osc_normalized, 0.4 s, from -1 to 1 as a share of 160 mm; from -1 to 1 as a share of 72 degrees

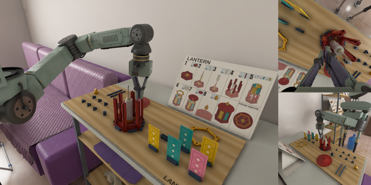R 629 -198 167, -2 2 -100, -42 91 3, 2. Base. Camera 147 -607 480, 69 59 -43, 65 -76 0

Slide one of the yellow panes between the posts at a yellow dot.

[0.001, 0.001, 0.012, 0.000, 0.000, 0.000, 0.78, 0.000, 0.000, 0.000]
